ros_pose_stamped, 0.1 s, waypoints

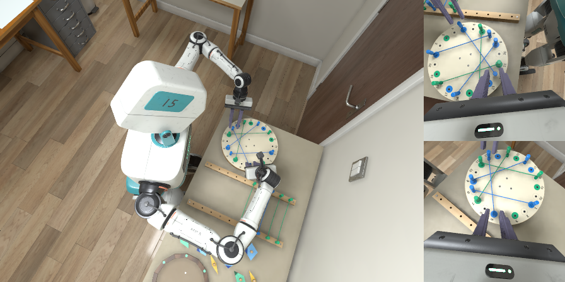R 444 30 71, -13 45 -88, 97 26 -1, 29. L 343 231 68, 0 -47 -88, -100 0 0, 29. Base. Camera 235 -307 1184, 0 36 -93, 99 11 5
right_pose: {position: {x: 0.4436, y: 0.0298, z: 0.0710}, orientation: {x: -0.593, y: -0.768, z: -0.143, w: 0.196}}
right_gripper: {position: 0.0285}
left_pose: {position: {x: 0.3430, y: 0.2307, z: 0.0681}, orientation: {x: 0.685, y: -0.687, z: 0.171, w: 0.169}}
left_gripper: {position: 0.0285}
base: {forward: 0.0000, left: 0.0000, turn_left: 0.000}

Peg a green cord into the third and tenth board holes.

right_pose: {position: {x: 0.4394, y: -0.0210, z: 0.0910}, orientation: {x: -0.593, y: -0.768, z: -0.140, w: 0.196}}
left_pose: {position: {x: 0.3686, y: 0.1833, z: 0.0881}, orientation: {x: 0.653, y: -0.721, z: 0.157, w: 0.170}}
base: {forward: -0.0001, left: 0.0000, turn_left: 0.000}
